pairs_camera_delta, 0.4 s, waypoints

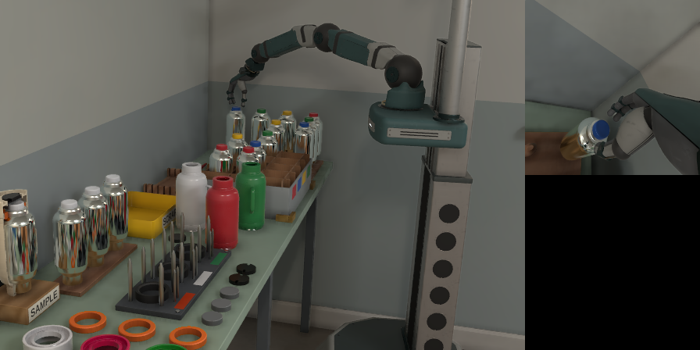R -100 -291 2737, -4 96 29, -65 -25 72, 53, tips 15 13 124, 24 80 125, 6 80 125. Base. Camera 689, 4 -96 -27

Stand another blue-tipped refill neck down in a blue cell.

position x=-4 y=+13 z=+4 rotation rx=-0.1 ry=-0.1 rz=+0.1 grip=-12 thumb thumb_x=+0 thumb_y=+6 thumb_z=+0 index index_x=+0 index_y=-6 index_z=+0 middle middle_x=+0 middle_y=-6 middle_z=+0 | base forward=+0 left=+0 turn_left=+0.0
